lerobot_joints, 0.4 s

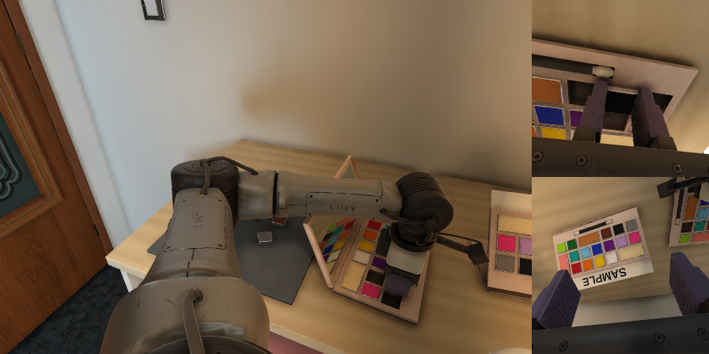R joints 111 22 -92 91 -70 96 -110, 515 -51 1088, 0 0 -100, 0 100 0, 94. L joints 72 38 -86 111 -105 89 -22, 467 138 807, 0 0 -100, -100 7 0, 29. Torso joints 470. Base. Camera 11 182 1290, 76 36 -54, 41 -91 -3
{"right_j1.pos": 111.1, "right_j2.pos": 21.7, "right_j3.pos": -91.6, "right_j4.pos": 90.7, "right_j5.pos": -70.3, "right_j6.pos": 95.9, "right_j7.pos": -110.3, "right_grip.pos": 100, "left_j1.pos": 72.4, "left_j2.pos": 37.8, "left_j3.pos": -85.6, "left_j4.pos": 110.7, "left_j5.pos": -105.2, "left_j6.pos": 88.7, "left_j7.pos": -21.8, "left_grip.pos": 31, "t1.pos": 470.3, "forward.pos": 0.0, "left.pos": 0.0, "turn_left.pos": 0.0}

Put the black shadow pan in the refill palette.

{"right_j1.pos": 111.1, "right_j2.pos": 21.7, "right_j3.pos": -91.6, "right_j4.pos": 90.7, "right_j5.pos": -70.3, "right_j6.pos": 95.9, "right_j7.pos": -110.3, "right_grip.pos": 100, "left_j1.pos": 72.2, "left_j2.pos": 37.8, "left_j3.pos": -85.8, "left_j4.pos": 110.5, "left_j5.pos": -105.5, "left_j6.pos": 88.5, "left_j7.pos": -21.8, "left_grip.pos": 47, "t1.pos": 470.3, "forward.pos": -0.1, "left.pos": 0.0, "turn_left.pos": 0.0}
